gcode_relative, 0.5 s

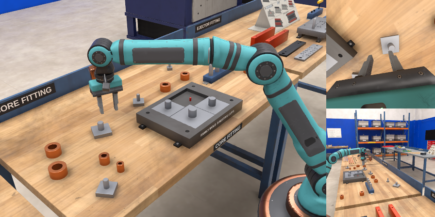R 742 542 960, 0 0 -100, 41 91 0, 44. Camera -150 1231 1619, 57 -64 -51, -75 -66 -2

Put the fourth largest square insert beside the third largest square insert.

G91 G1 X9.8 Y18.0 Z-20.4 A0.0 B-0.4 C-2.0 S44.4
